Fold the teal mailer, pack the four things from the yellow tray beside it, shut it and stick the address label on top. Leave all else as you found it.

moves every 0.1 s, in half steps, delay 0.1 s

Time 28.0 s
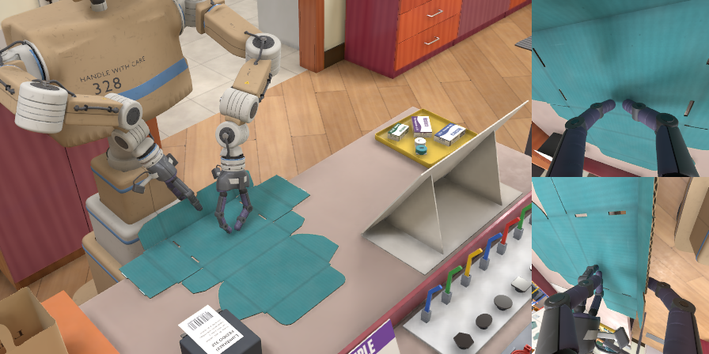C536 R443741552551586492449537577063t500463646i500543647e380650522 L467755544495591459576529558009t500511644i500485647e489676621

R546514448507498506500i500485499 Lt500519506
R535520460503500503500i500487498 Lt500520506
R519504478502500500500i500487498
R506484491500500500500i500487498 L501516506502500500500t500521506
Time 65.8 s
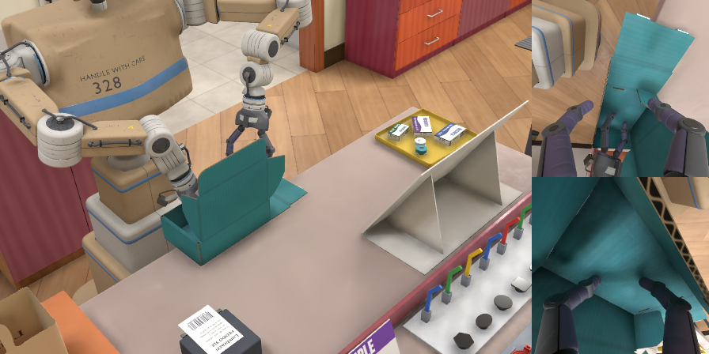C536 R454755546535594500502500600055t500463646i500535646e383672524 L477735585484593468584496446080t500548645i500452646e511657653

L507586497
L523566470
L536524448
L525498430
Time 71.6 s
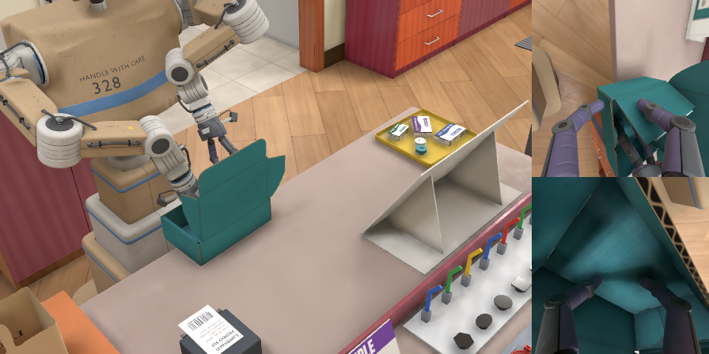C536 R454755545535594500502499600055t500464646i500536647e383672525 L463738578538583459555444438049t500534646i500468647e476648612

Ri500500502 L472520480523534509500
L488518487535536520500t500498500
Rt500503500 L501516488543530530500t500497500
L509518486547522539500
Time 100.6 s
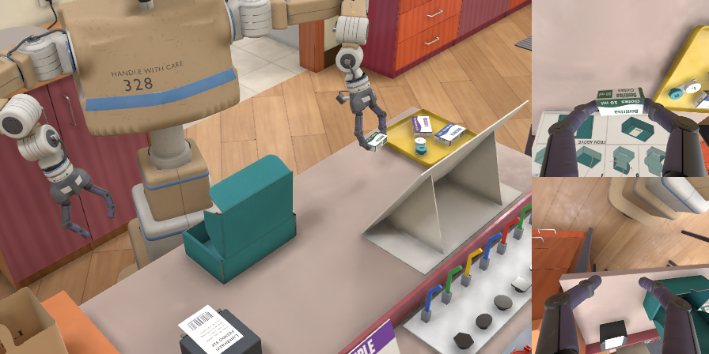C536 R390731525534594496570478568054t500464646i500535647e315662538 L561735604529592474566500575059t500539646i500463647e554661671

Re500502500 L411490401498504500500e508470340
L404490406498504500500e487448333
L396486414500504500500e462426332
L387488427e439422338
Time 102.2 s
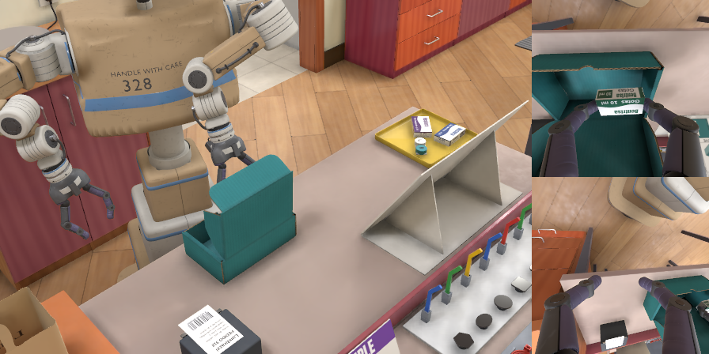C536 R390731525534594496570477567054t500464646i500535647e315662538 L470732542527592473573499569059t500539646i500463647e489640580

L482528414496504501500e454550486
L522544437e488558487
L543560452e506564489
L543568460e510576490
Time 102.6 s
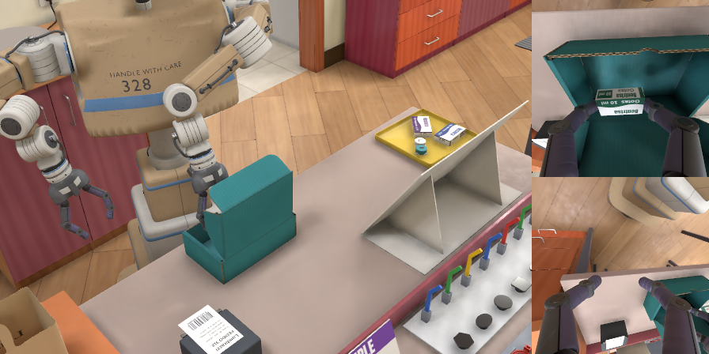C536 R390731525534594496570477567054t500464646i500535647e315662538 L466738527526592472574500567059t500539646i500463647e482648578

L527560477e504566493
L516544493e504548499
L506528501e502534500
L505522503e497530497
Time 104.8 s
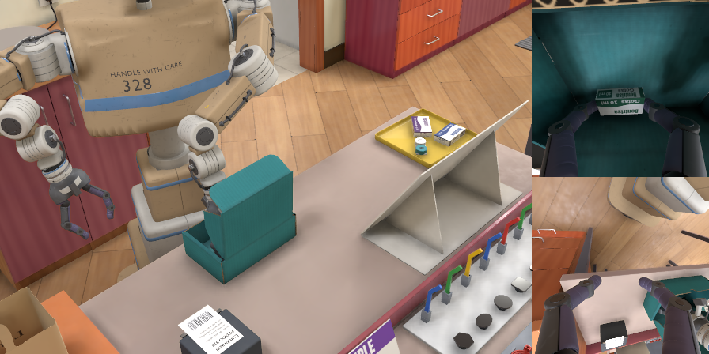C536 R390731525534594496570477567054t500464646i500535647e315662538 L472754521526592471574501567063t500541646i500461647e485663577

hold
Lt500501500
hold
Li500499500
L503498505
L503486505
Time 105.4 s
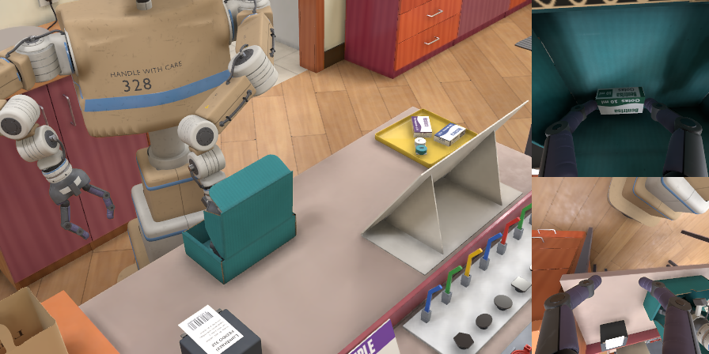C536 R390731525534594496570477567054t500464646i500535647e315662538 L472754521526592471574501567069t500544646i500458647e485663577

L501458504
L491428514
L467408540e499432504
L458408563500502500500e494420507
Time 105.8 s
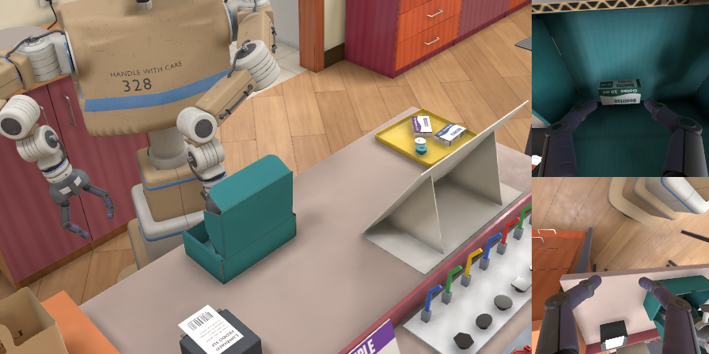C536 R390731525534594496570477567054t500464646i500535647e315662538 L470744523526592470574501567069t500544646i500457647e487655577

L478434575500506498500e507418514
L514460587502510498500e535424520
L559478607502514500500e567422531
L591486618502516500500e594434539
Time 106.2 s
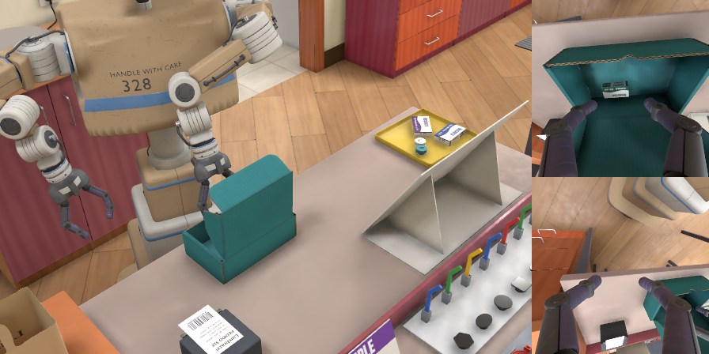C536 R390731525534594496570477567054t500464646i500535647e315662538 L467733536525592469577501564069t500544646i500457647e490642579

L605492619502516500500e609456544
L602496608504516501500e610480548
L600498597504516499500e611492554
L605500584502514498500e623510567
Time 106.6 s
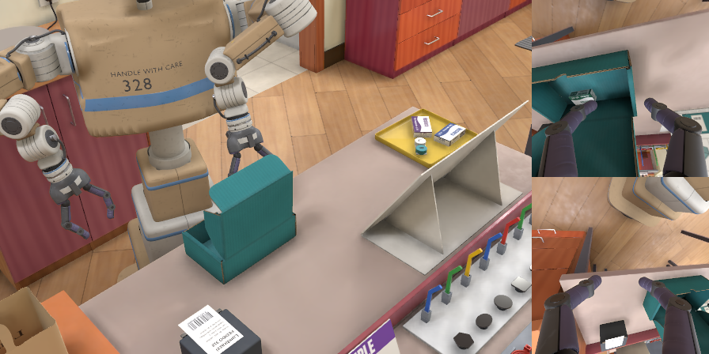C536 R390731525534594496570477568054t500464646i500535647e315662538 L486731558521592466584501554069t500544646i500457647e510632588

L615500557502514498500
L626502531502512500500
L635504509502512500500
L637504509500512500500e607564652
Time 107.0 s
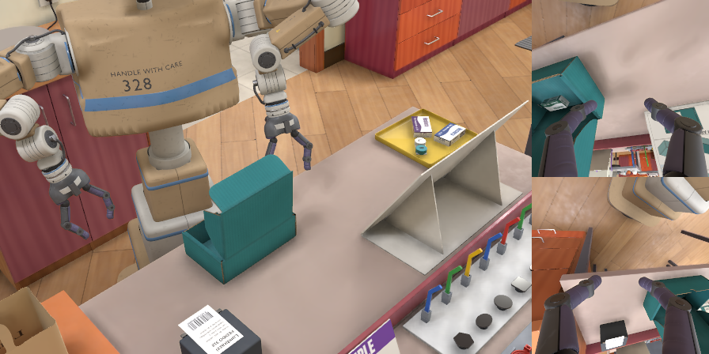C536 R390731525534594496570477568054t500464646i500535647e315662538 L508731569517592465589501545069t500544646i500457647e537635606

L623502537500514498500
L602502569500516498500
L592504587498516498500
L592504595498516498500
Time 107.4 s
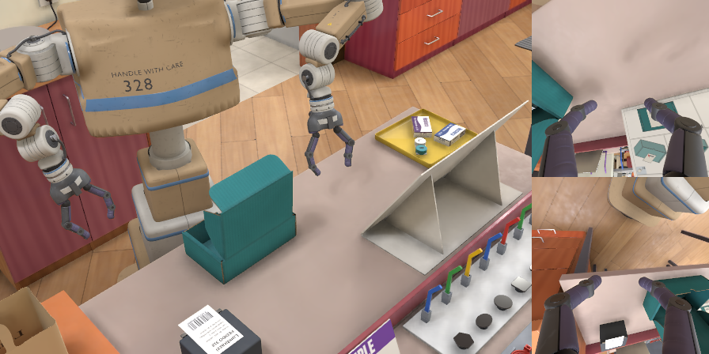C536 R390731525534594496570477568054t500464646i500535647e315662538 L535732578513592464594501535069t500544646i500457647e556651649

L592504597500516498500
L589504599500516498500
L586504596500516498500e459558614
Re502494498 L586504596500516498500e459528587
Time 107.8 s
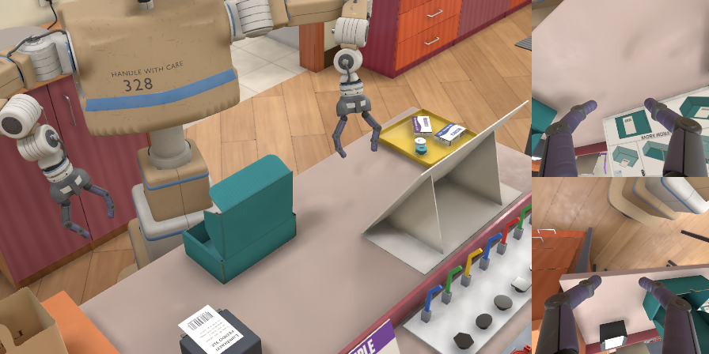C536 R390731525534594496570477568054t500464646i500535647e315662538 L554734597509592461597501524069t500544646i500457647e551667679

L587504598502516498500e462500572
L587502598500516498500e470482555
L589502599500516498500e480476537
L586500594500516498500e492480517
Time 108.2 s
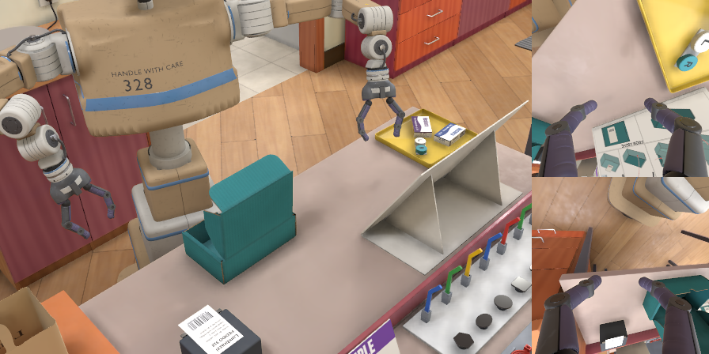C536 R390731525534594496570477568054t500464646i500535647e315661538 L570735615505592461599501514069t500544646i500457647e545667690

L590502597500516498500e500472502
L588504597500516498500e513476486
L588508597502516498500
L574510583502514498500
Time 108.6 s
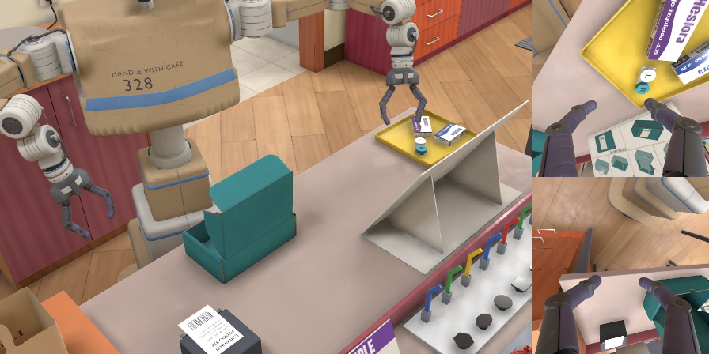C536 R390731525534594496570477568054t500464646i500535647e315661538 L588736634500592460600501503069t500544646i500457647e544662692

L553516558503510497500
L534518540501508496500
L524518530500506498500
L524518530502504500500
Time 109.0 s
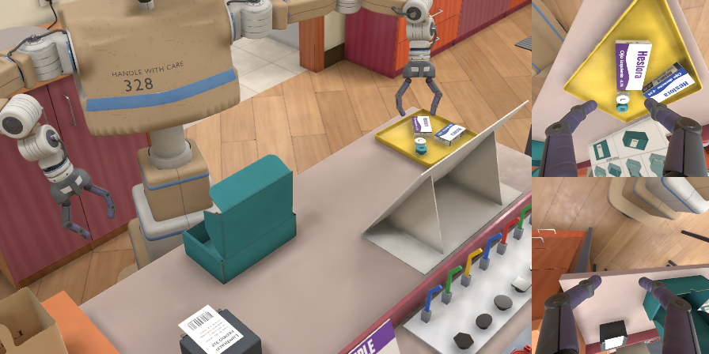C536 R390731525534594496570478568054t500464646i500535647e315661538 L601740648497592460600500494069t500544646i500457647e551661679

L520526531502502502500e533536403
L519516525500504500500e525542403
L516500514501504496500e513526441
Le505508478
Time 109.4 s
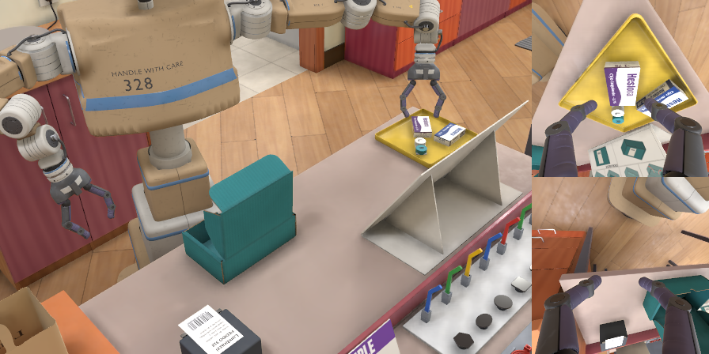C536 R391731525534594496570478568054t500464646i500535647e315661538 L605745653495592461600502492069t500544646i500457647e555666665

hold
hold
L492520498502498500500t500498500i500503500e489484551
L490534492500498500500t500494500i500509499e480472582
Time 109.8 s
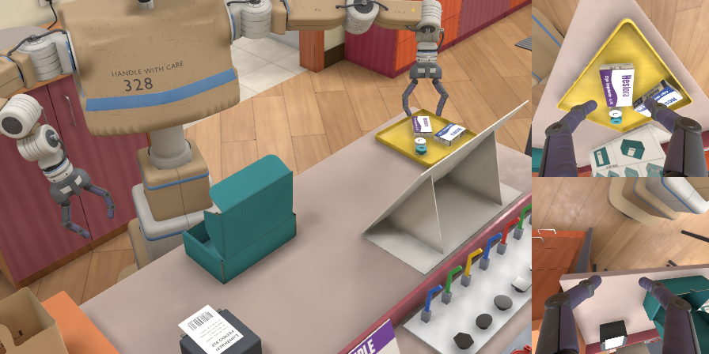C536 R390731525534594496570478567054t500464646i500535647e315661538 L606744654496592461600500491069t500544646i500457647e555666666

L493532492498498498500t500497500i500503500
L497526497t500501500i500498500
L498528498
L498524500
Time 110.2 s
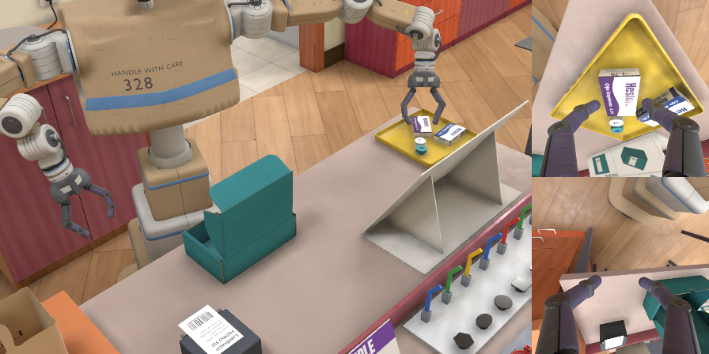C536 R390731525534594496570478567054t500464646i500535647e315661538 L605752652496592461600500492064t500541646i500460647e553664674

L498514502
hold
hold
hold
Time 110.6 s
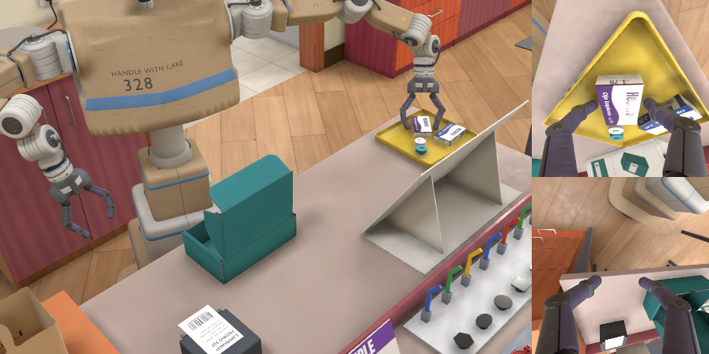C536 R390731525534594496570477568054t500464646i500535647e315661538 L605755652496592461600500492066t500542646i500459646e553664674

Lt500495500i500505500
hold
Lt500495500
Lt500495500i500505500
Lt500495500i500505500
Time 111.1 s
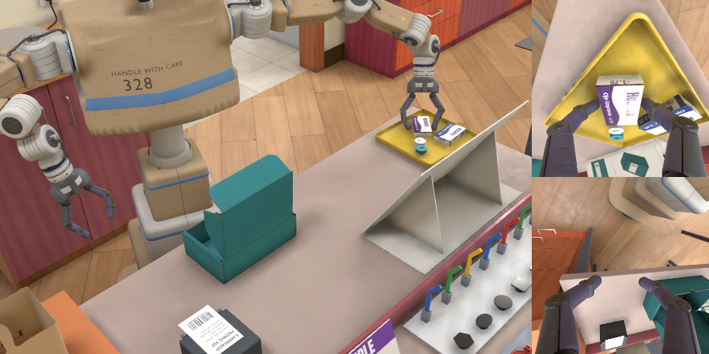C536 R390731525534594496570478568054t500464646i500535647e315661538 L605755652497592461600500492056t500536646i500463646e553664674

Lt500495500
Lt500495500i500505500
Lt500495500i500505500
Lt500495500
Lt500498500i500501500
Lt500497499i500505499
Lt500493498i500511498
Lt500490497i500516497
L498488502t500490498
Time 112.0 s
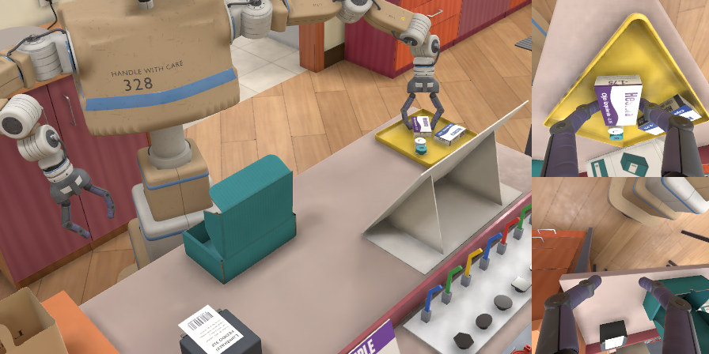C536 R390731525534594496570478568054t500464646i500535647e315661538 L605755652497592461600500492047t500531645i500467646e553664675

L498474502t500490498
L498450502
L496436501
L494450499
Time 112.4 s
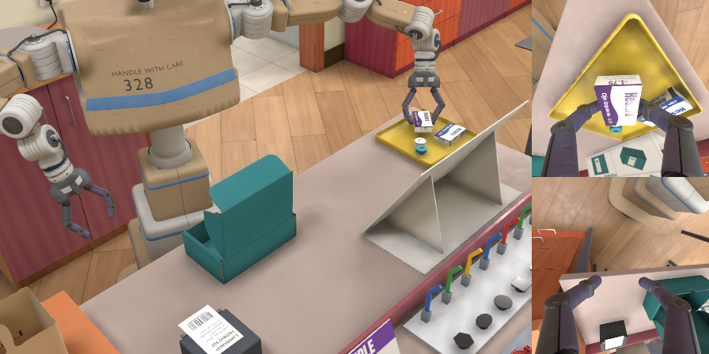C536 R391731525534594496570478568054t500464646i500535647e315661538 L606748653497592461600499492046t500530645i500468646e553663674

hold
L494496501
hold
hold
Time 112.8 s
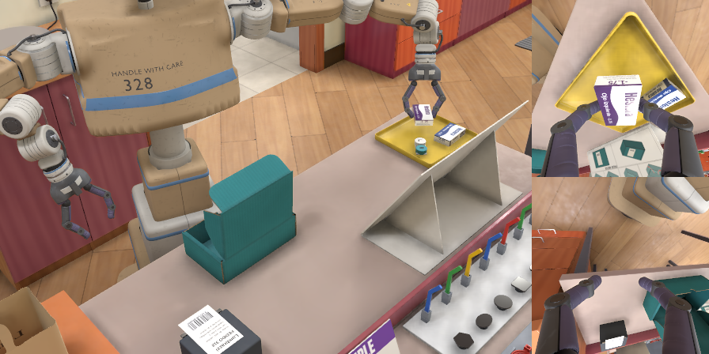C536 R390731525534594496570478568054t500464646i500535647e315661538 L605744652497592461600500492046t500530645i500468646e554663672

hold
L479482481500496500500
L461468461500492500500
L451458453498490500500
L444462445498490500500
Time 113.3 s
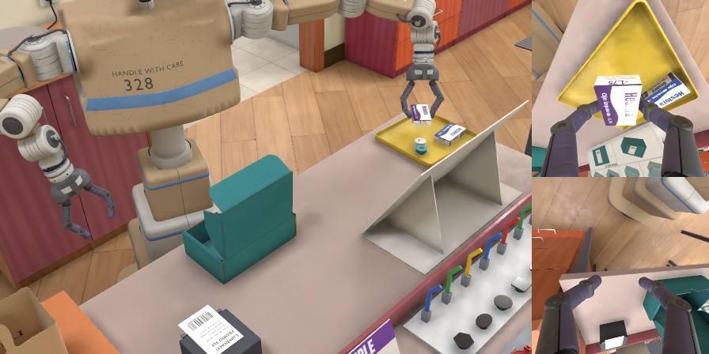C536 R391731525534594496570478568054t500464646i500535647e315661538 L602742649498592461600500494046t500530645i500468646e550660680

L430470426500488500500e471508551
L415480410500484500500e475518542
L410486405500484502500e488518520
L406490402498484502500e499518504
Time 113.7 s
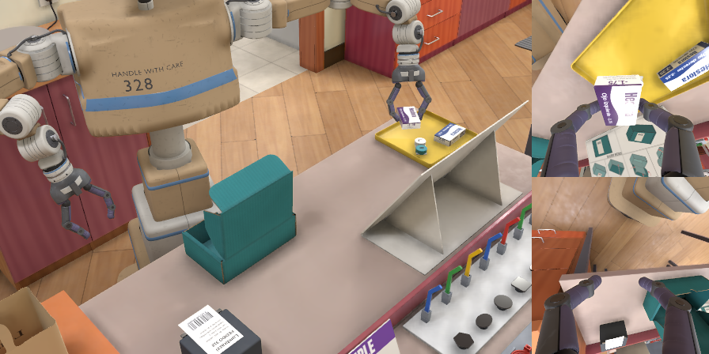C536 R390731525534594496570478567054t500464646i500535647e315661538 L587736632503592462600499506046t500530645i500468646e543661692

L406494404498484502500e511516488
L405490400498482502500
L406492404500482502500
L406490402500482502500
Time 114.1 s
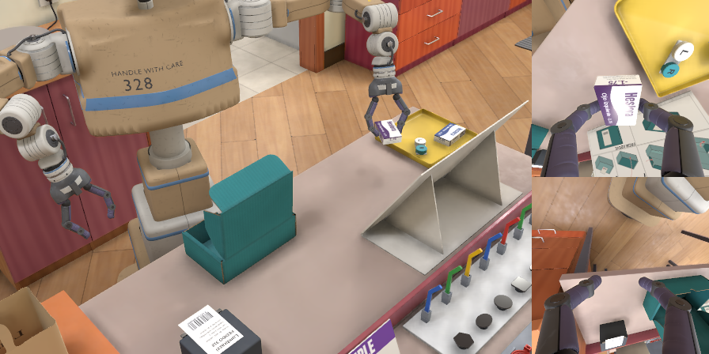C536 R390731525534594496570478568054t500464646i500535647e315661538 L571735615507592462599499516046t500530646i500468646e545663690

L410490405500482502500
L408492403498482502500
L406492404498482502500
L407490409500482502500
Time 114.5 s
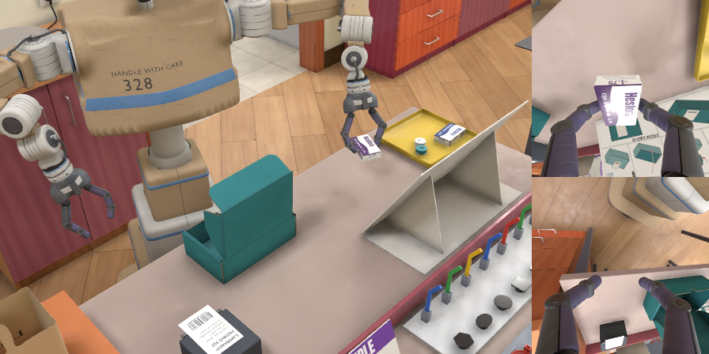C536 R390731525534594496570478567054t500464646i500535647e315661538 L550734592512592463595499530046t500530646i500468646e555661665

L403490410500482502500e511478326
L400492413500482502500e487458321
L398490421498482500500e462438322
L391490444500484500500e438428333
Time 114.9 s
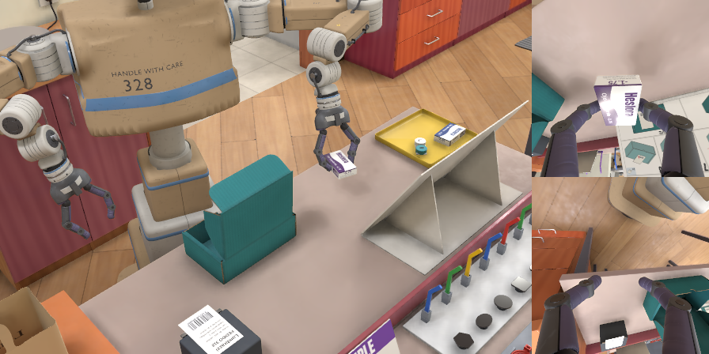C536 R390731525534594496570478567054t500464646i500535647e315661538 L533733576516592464591500540046t500530646i500468646e556657639

L374490479500486502500e407414343
L363490499500486502500e371404350
L368492496500486500500e345412366
L377496472500484500500e347450392
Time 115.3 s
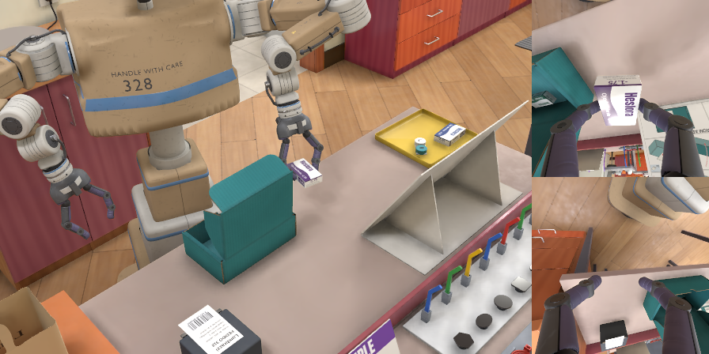C536 R390731525534594496570478568054t500464646i500535647e315661538 L509731568520592466587500550046t500530646i500468646e538639605

L392498442500482502500e373486424
L401500417500482502500
L411504399500482502500
L431516401500486502500
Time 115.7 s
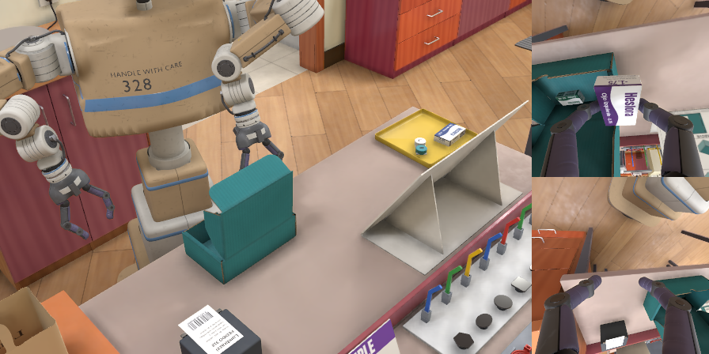C536 R390731525534594496570477567054t500464646i500535647e315661538 L487731558524592469580499560046t500530646i500468646e509633587

L465538423500490502500
L492560449500494502500
L505580475498496502500
L508582491
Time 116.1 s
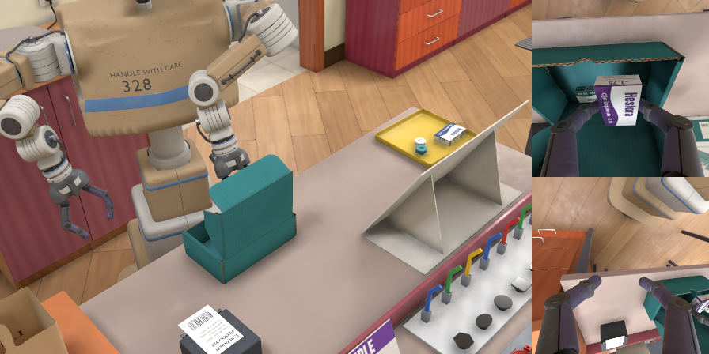C536 R390731525534594496570477567054t500464646i500535647e315661538 L477739541527592472574499567046t500530645i500468646e496642580

L506564501
L503542505
L501526504
L501516504
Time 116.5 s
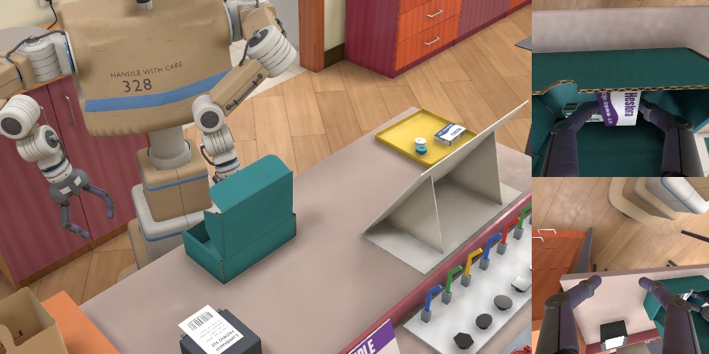C536 R390731525534594496570477568054t500464646i500535647e315661538 L478753540527592471574500568046t500530646i500468646e495654578

L503506503
hold
L502498502
hold
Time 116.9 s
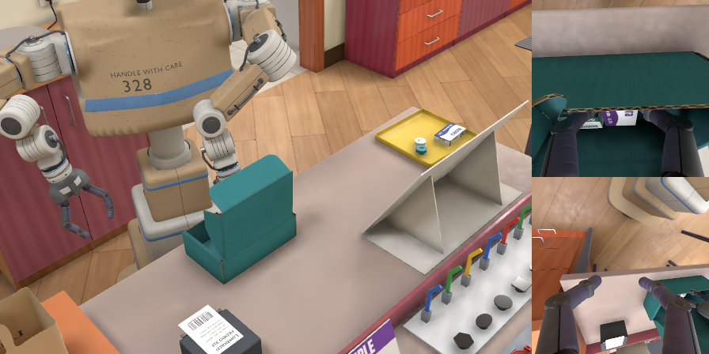C536 R390731525534594496570477567054t500464646i500535647e315661538 L478755540526592471574500568047t500531646i500467646e495655578

Lt500495499i500508499
Lt500499500i500501500
Lt500502500i500498500
L500498502t500504500i500496500
Lt500504500i500496500
Li500498500
Lt500503500
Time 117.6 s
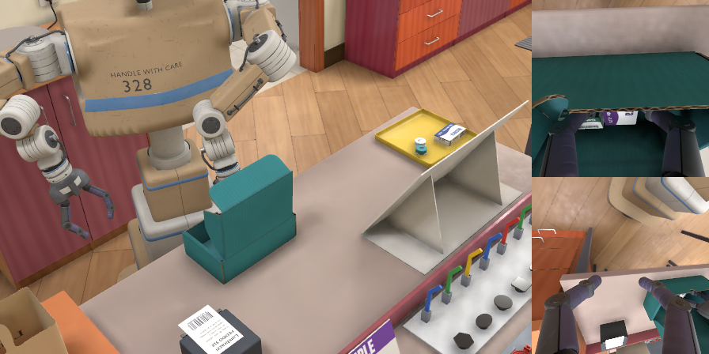C536 R390731525534594496570477567054t500464646i500535647e315661538 L478755539526592471574500568054t500534646i500464646e495655578

hold
Lt500502500
hold
L502484502
L502456502
L499422506
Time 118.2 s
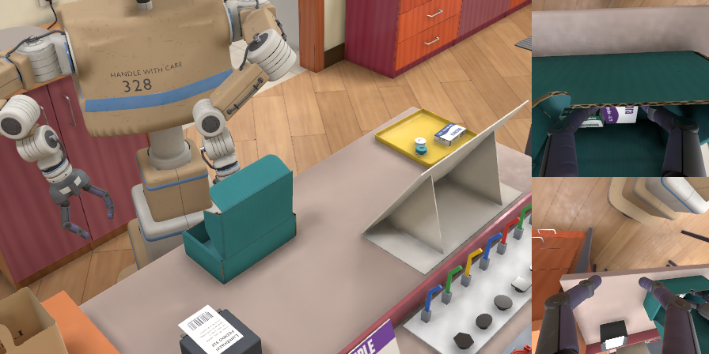C536 R390731525534594496570477567054t500464646i500535647e315661538 L478751539526592471574500568058t500538646i500463646e496653578

L494394511
L499396535e510412522
L520426578e524418530
L549462607e548442533
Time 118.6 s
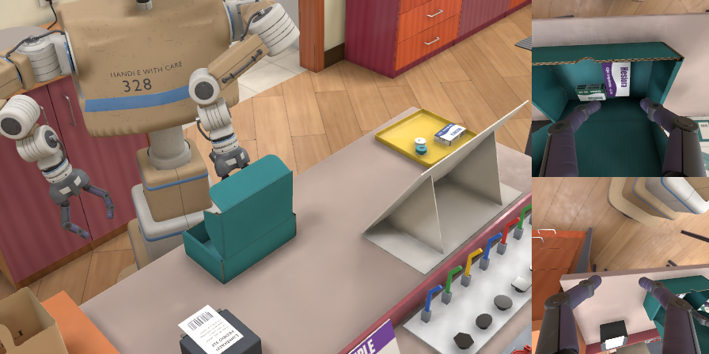C536 R390731525534594496570477568054t500464646i500535647e315661538 L478733547526592470574501567058t500538646i500463646e499636583

L577486607e572468536
L596496596
L600500585
L607500566502496498500
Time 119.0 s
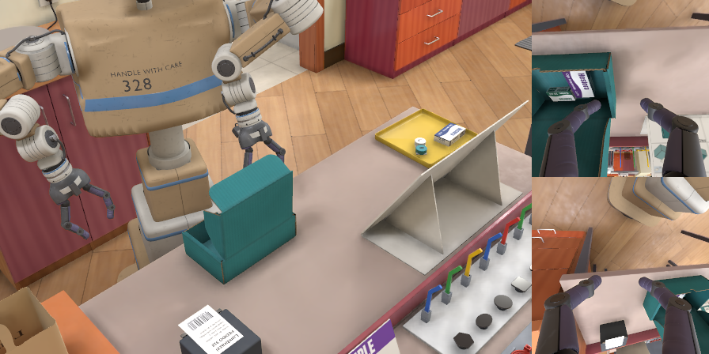C536 R390731525534594496570477568054t500464646i500535647e315661538 L493731564526592470574501567058t500538646i500463646e511632589

L621502536502494498500
L631504518502492500500
L634504516500490500500
L630504532500486498500
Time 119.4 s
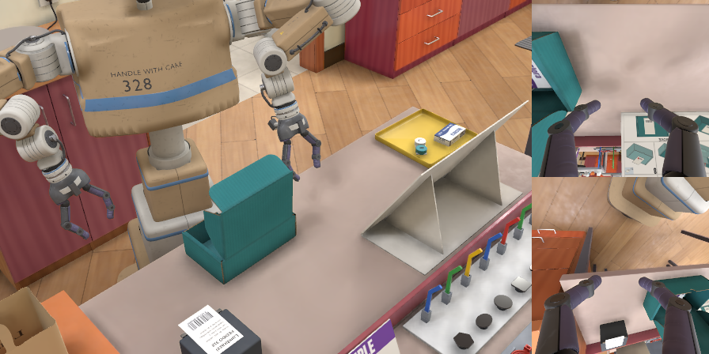C536 R390731525534594496570477567054t500464646i500535647e315661538 L518732571527592472571500570058t500538646i500463646e534634604

L615504553500482498500
L608502570500476498500
L606502578498470498500
L604502578500466500500
